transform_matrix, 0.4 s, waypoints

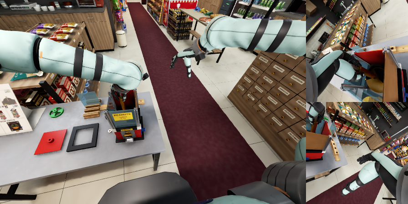R 511 -233 381, 0 0 -100, 87 49 0, 81, tips 13 -10 103, 18 89 104, 3 90 105. L 479 47 291, 0 0 -100, -72 -69 0, 12, tips 12 -26 104, 18 -52 105, 3 -49 105. Base. Head -12 45. Camera 108 -19 670, 64 -15 -75, -21 -98 1
right matrix: -0.495 0.869 0.000 0.511 0.869 0.495 0.002 -0.233 0.002 0.001 -1.000 0.381; gripper: 0.081; thumb: 0.013 -0.010 0.103; index: 0.018 0.089 0.104; middle: 0.003 0.090 0.105
left matrix: 0.694 -0.720 0.001 0.479 -0.720 -0.694 -0.004 0.047 0.003 0.002 -1.000 0.291; gripper: 0.012; thumb: 0.012 -0.026 0.104; index: 0.018 -0.052 0.105; middle: 0.003 -0.049 0.105
base: 0.000 0.000 0.000
head: -0.208 0.787

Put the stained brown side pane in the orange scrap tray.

right matrix: -0.650 0.760 0.012 0.499 0.760 0.650 0.031 -0.190 0.015 0.029 -0.999 0.371; gripper: 0.059; thumb: 0.013 0.005 0.105; index: 0.018 0.073 0.106; middle: 0.003 0.074 0.105
left matrix: 0.532 -0.847 -0.001 0.479 -0.847 -0.532 -0.002 0.047 0.001 0.002 -1.000 0.331; gripper: 0.000; thumb: 0.014 -0.041 0.100; index: 0.017 -0.042 0.102; middle: 0.004 -0.045 0.103
base: 0.000 -0.001 0.000
head: -0.206 0.787
